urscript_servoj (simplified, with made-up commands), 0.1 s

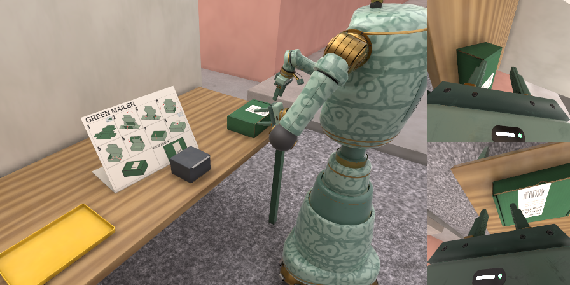R joints 27 16 -40 113 69 -137 95, 426 -115 135, 28 0 -96, -3 100 -1, 49. L joints 25 34 -83 117 -18 -96 32, 397 113 119, 95 0 -31, 31 1 95, 51. Torso joints 410. Base. Camera -225 1222 764, 53 -66 -53, -79 -62 -2
right: servoj([0.4717, 0.2739, -0.6921, 1.9784, 1.2078, -2.3989, 1.6626])
right: rq_move(141)
left: servoj([0.4305, 0.5970, -1.4487, 2.0341, -0.3228, -1.6835, 0.5577])
left: rq_move(136)
set_torso([0.410])
set_base([0.000, 0.000, 0.0000])

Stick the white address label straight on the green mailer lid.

right: servoj([0.5516, 0.1761, -0.7487, 1.8183, 1.1215, -2.3164, 1.6248])
right: rq_move(155)
left: servoj([0.5080, 0.5511, -1.4038, 2.0185, -0.1501, -1.6750, 0.4747])
left: rq_move(148)
